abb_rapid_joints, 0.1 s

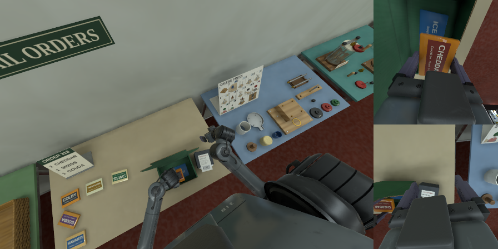R joints -24 5 -14 130 65 -82 -52, 323 -260 268, 34 -1 -94, 0 -100 1, 94. L joints -11 13 -38 104 -42 -86 -20, 226 49 134, 0 0 -100, -98 19 0, 80. Torso joints 707. Base. Head -32 69. Camera 207 -30 994, 31 -19 -93, -53 -85 0
T_ROB_R: MoveAbsJ [-23.7,5.0,-14.2,130.3,65.4,-82.3,-51.7], vmax, fine, tool0;
T_ROB_R: g_MoveTo 94.0;
T_ROB_L: MoveAbsJ [-11.5,12.9,-38.0,103.6,-41.6,-85.9,-19.9], vmax, fine, tool0;
T_ROB_L: g_MoveTo 79.7;
Set_torso [706.8];
Set_base [0.0,0.0,0.0];
Set_head [-32.1,68.8];

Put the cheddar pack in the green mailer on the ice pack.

T_ROB_R: MoveAbsJ [-23.7,4.9,-14.2,130.3,65.4,-82.4,-51.8], vmax, fine, tool0;
T_ROB_L: MoveAbsJ [-8.5,11.8,-41.6,100.3,-39.6,-85.4,-18.2], vmax, fine, tool0;
T_ROB_L: g_MoveTo 76.8;
Set_base [0.1,0.0,0.0];
